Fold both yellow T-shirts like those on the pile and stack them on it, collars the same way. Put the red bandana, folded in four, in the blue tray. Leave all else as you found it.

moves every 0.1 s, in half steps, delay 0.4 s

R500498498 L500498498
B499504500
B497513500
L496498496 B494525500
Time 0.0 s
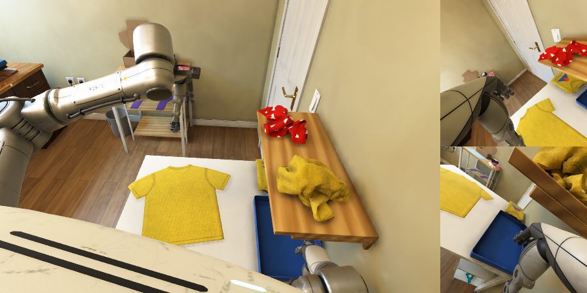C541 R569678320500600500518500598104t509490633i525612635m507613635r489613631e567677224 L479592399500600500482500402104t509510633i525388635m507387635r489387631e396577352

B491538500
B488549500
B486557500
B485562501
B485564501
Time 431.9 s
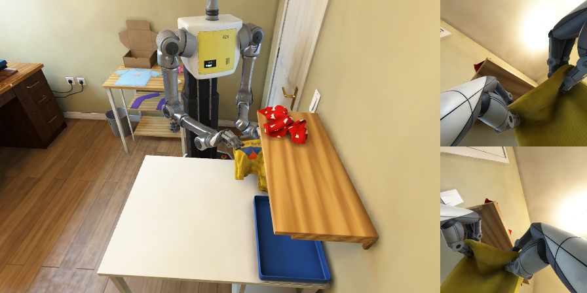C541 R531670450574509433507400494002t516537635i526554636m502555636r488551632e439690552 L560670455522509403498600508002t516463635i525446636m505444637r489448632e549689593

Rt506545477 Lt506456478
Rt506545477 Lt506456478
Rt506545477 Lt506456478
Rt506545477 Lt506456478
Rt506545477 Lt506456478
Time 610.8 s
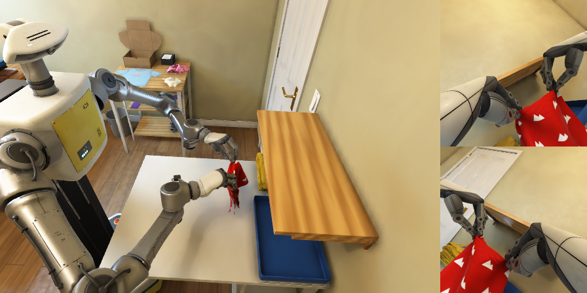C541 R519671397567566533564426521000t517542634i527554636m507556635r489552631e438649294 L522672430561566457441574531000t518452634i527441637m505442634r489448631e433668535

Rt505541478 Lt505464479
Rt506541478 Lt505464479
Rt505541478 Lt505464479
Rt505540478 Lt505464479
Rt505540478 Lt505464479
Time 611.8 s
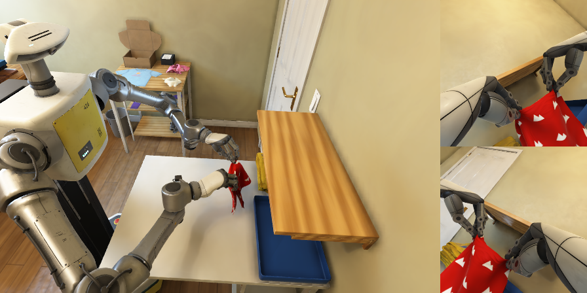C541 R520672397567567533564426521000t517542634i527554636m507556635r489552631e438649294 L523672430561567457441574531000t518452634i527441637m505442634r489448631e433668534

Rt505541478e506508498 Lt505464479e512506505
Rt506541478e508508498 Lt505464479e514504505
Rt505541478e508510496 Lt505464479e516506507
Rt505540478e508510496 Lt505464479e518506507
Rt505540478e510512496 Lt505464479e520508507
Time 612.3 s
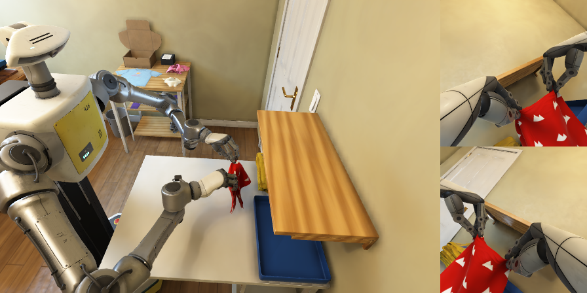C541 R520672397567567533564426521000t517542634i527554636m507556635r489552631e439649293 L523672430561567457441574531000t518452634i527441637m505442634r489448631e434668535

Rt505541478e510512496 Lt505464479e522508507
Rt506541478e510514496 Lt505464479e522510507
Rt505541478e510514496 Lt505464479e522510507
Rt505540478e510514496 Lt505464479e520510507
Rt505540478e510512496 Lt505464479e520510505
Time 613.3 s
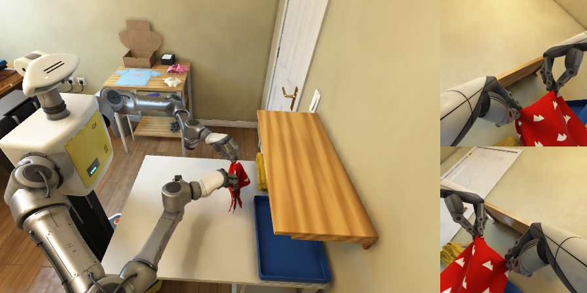C541 R520672397567567533564426521000t517542634i527554636m507556635r489552631e443655291 L523672430561567457441574531000t518452634i527441637m505442634r489448631e443673539

Rt505541478e506512498 Lt505464479e514510503
Rt506541478e506510500 Lt505464479e512508503
Rt505541478e504508500 Lt505464479e510506500
Rt505540478e504506500 Lt505464479e508508500
Rt505540478 L498500500t505464479
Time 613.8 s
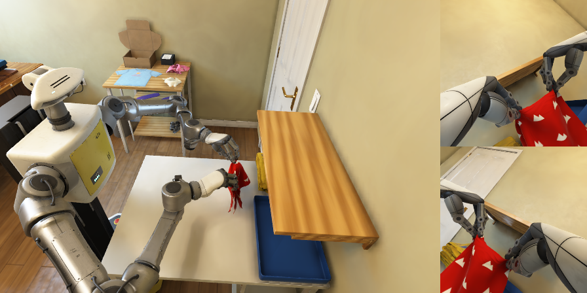C541 R520672397567567533564426521000t517542634i527554636m507556635r489552631e445658290 L523672430561567457441574531000t518452634i527441637m505442634r489448631e446675540

R498500500t505541478e502506500 Lt505464479e504506500
Rt506541478 Lt505464479
Rt505541478 Lt505464479
Rt505540478 Lt505464479
Rt505540478 Lt505464479
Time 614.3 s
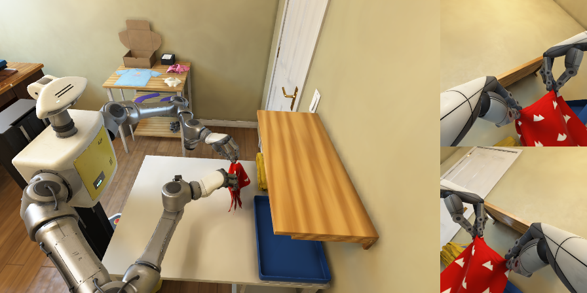C541 R520672397567567533564426521000t517542634i527554636m507556635r489552631e446660290 L523672430561567457441574531000t518452634i527441637m505442634r489448631e448677541

Rt505541478 Lt505464479
Rt506541478 Lt505464479
Rt505541478 Lt505464479
Rt505540478 Lt505464479
Rt505540478 Lt505464479
Rt505541478 Lt505464479
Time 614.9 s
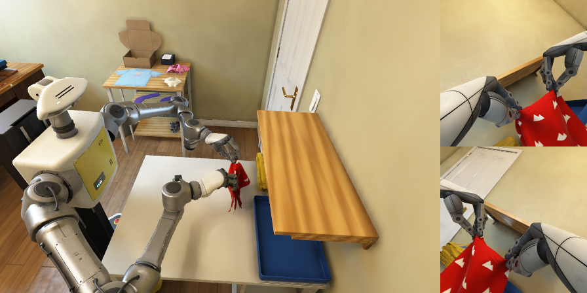C541 R520672397567567533564426521000t517542634i527554636m507556635r489552631e446660290 L523672430561567457441574531000t518452634i527441637m505442634r489448631e449677541

Rt506541478 Lt505464479
Rt505541478 Lt505464479
R498498498t505540478 L498498498t505464479
R498498494t505540478 L498498494t505464479
R500498490t505541478 L498498490t505464479
R501498486500502500500t506541478 L501498486t505464479
R503498484t505541478 L503498484500498500500t505464479
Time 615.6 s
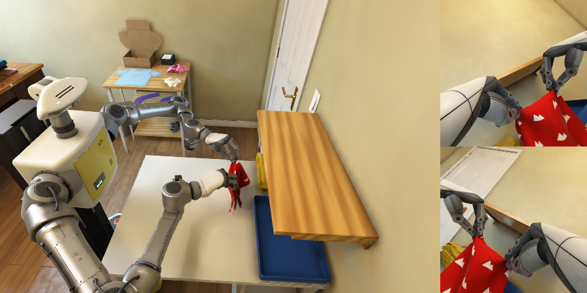C541 R520672397567567533564426521000t517542634i527554636m507556635r489552631e446660290 L523672430561567457441574531000t518452634i527441637m505442634r489448631e449677541

R503500480500502498500t505540478 L503498480t505464479
R505500478500502498500t505540478 L503498478t505464479
R507500474500504500500t505541478 L505498474500498498500t505464479
R509498472500504500500t506541478 L507498472t505464479
R509498470500504498500t505541478 L509500472500498500500t505464479
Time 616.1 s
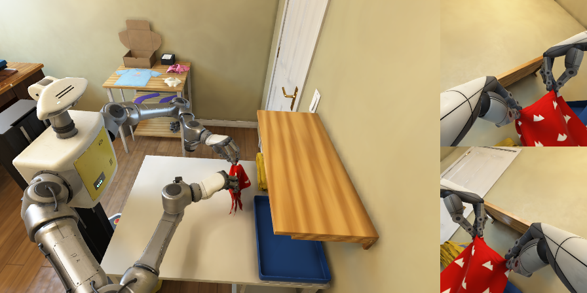C541 R521672395567567532564426520000t517542635i527554636m507556635r489552631e444660289 L523672427561567457440574530000t518452634i527441637m505442634r489448631e451677538

R511498470500504498500t505540478e488496489 L511500470500498500500t505464479
R513500471t505540478 L513498471498496498500t505464479
R515500473500504500500t505541478 L515498471t505464479
R519500473500506500500t506541478 L517500471500498500500t505464479e524502467
R521498475500504498500t505541478 L521498475500496500500t505464479e521500471
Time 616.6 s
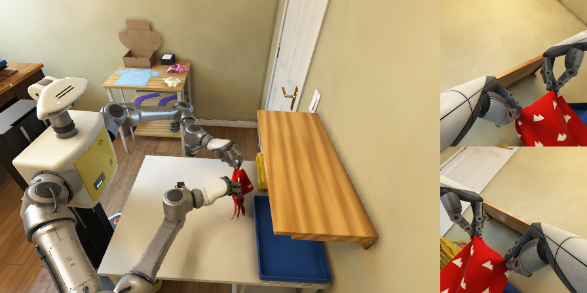C541 R523672388569566530564425518000t517542635i527554636m507556635r489552631e441660285 L525672421562566458440575530000t518452634i527441637m505442634r489448631e456680532

R523500477500504498500t505540478 L525498479t505464479e519502469
R527500479500504498500t505540478 L525498479500498498500t505464479e515506471
R531500481t506541478 L529500481500496498500t505464479e515506471
R535500482500502498500t506541478 L533500483498496498500t505464479e515508469
R537502482502502498500t505541478 L537502484498496498500t505464479e513510469
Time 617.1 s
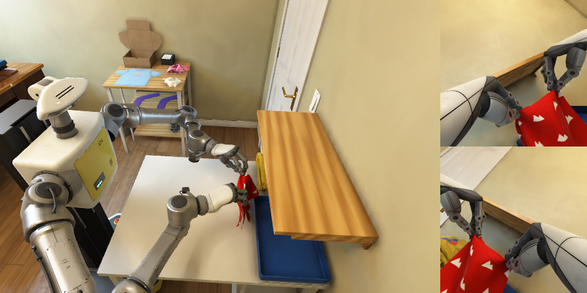C541 R528672381570566528564425516000t517542635i527554636m507556635r489552631e438660283 L531672413563566460440575528000t518452634i527441637m505442634r489448631e462681523

R541502484502502496500t505541478 L541502482t505464479e513508469
R543502484t505541478 L543502484498496496500t505464479e514506467
R545504486t505541478 L543502486t505464479e514508467
R545502486500502498500t505541478 L545504486498496498500t505464479e512510466
R544502490t505541478 L544504490t505464479e512506466
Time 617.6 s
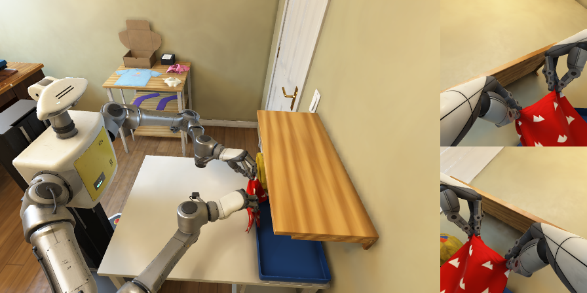C541 R537673375571565527564424514000t517542635i527554636m507556635r489552631e438661283 L539673408565565461440576525000t518452634i527441637m505442634r489448631e466683516

R544502492500502498500t505541478 L544504492500498498500t505464479e511502470
R544504492t505541478 L544504496500498498500t505464479e511502472
R544506496t505541478 L544504496t505464479e509502474
R544506496t505541478 L544504496500498500500t505464479
R544506498500502500500t505541478 L542506498t505464479
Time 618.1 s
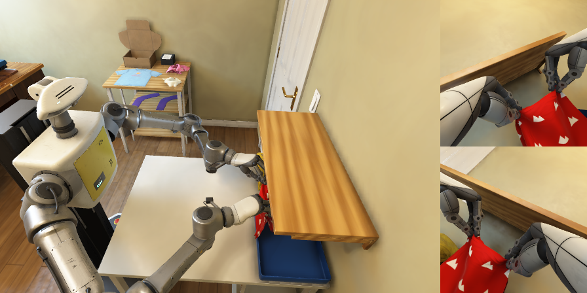C541 R551674371573563526563423513000t517542635i527554636m507556635r489552631e441664286 L553674404567564462440577523000t518452634i527441637m505442634r489448631e469684508

R544506498t505541478 L542508498t505464479
R544506500t505541478e525508531 L542506500500498500500t505464479
R542506500t505541478e523510531 L542506500t505464479
R540504498498502500500t505541478e525508533 L540504500t505464479
R540504498t505541478e524510535 L540504500500498502500t505464479
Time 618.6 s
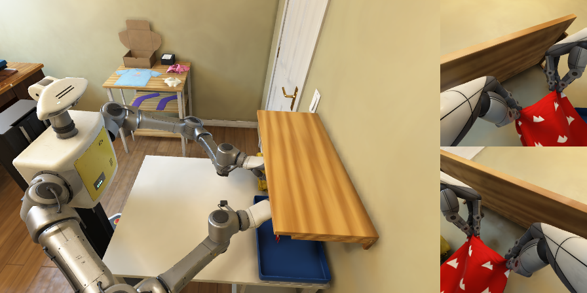C541 R563677369573564525563423512000t517542635i527554636m507556635r489552631e446667292 L565677402568564463440577523000t518452634i527441637m505442634r489448631e471684501

R538502498t505541478e522514535 L538504500t505464479
R536502500500500500500t505541478e522516537 L536502500500500500500t505464479
R536502500t505541478e520514537 L536502500t505464479
R534500500500500500500t505541478e520512537 L534500500500500500500t505464479
R532500499t505541478e520516539 L532502499t505464479
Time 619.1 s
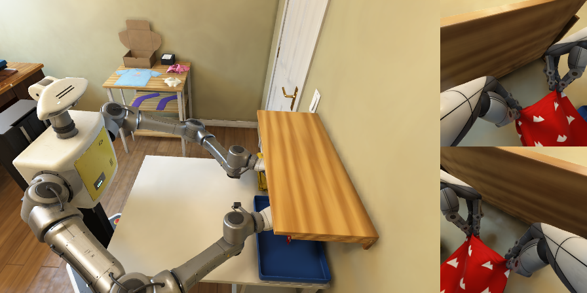C541 R574679369573564524563423512000t517542635i527554636m507556635r489552631e452668299 L576678402568564464439576522000t518452634i527441637m505442634r489448631e474683494

R530498499t505541478e522516541 L530500501t505464479
R528500499t505541478e520516541 L528500501t505464479
R526500501500500502500t505541478e518514541 L526500499500500500500t505464479
R524500501t505541478e518512541 L524498501t505464479
R520498501t505541478 L520498501t505464479
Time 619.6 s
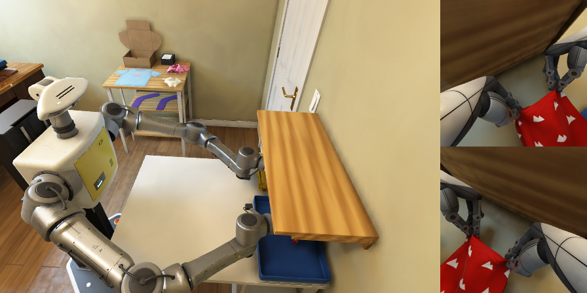C541 R585680368572564525564424512000t517542635i527554636m507556635r489552631e456671307 L586680401567565464439576523000t518452634i527441637m505442634r489448631e476681487

R518496499t505541478 L518498503t505464479
R516496501t505541478 L514498501t505464479
R512498503t505541478 L512498501t505464479
R508498502t505541478 L510498502t505464479
R506496500t505541478 L506496502t505464479
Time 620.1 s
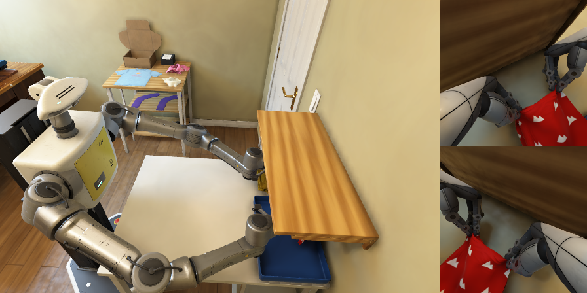C541 R592681368572565525565425512000t517542635i527554636m507556635r489552631e460673315 L594681401567565464439576523000t518452634i527441637m505442634r489448631e477680480

Rt505541478 L502496500t505464479
Rt505541478 Lt505464479
Rt505541478 Lt505464479
Rt505541478 Lt505464479
Rt505541478 L496496502500500502500t505464479
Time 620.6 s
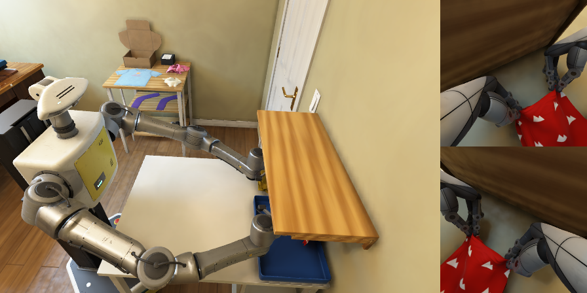C541 R596681368572565525565425512000t517542635i527554636m507556635r489552631e462674320 L597681401567565464439576523000t518452634i527441637m505442634r489448631e477679476

Rt505541478 Lt505464479
Rt505541478 Lt505464479
Rt505541478 Lt505464479
Rt505541478 Lt505464479
Rt505541478 Lt505464479
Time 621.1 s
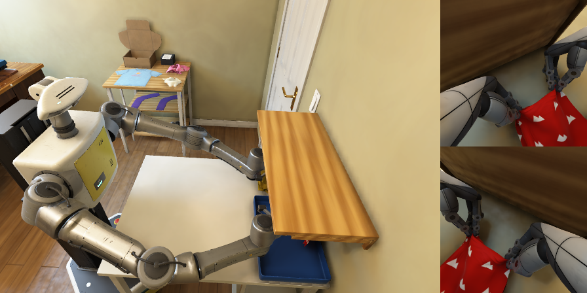C541 R596681368572565525564425512000t517542635i527554636m507556635r489552631e462674321 L597681400566566464438575523000t518452634i527441637m505442634r489448631e477679475

R496494502t505541478 L496496504t505464479
Rt505541478 L496496506t505464479
Rt505541478 Lt505464479
R496496502t505541478 L496496502t505464479
Rt505541478 Lt505464479
Rt505541478 Lt505464479
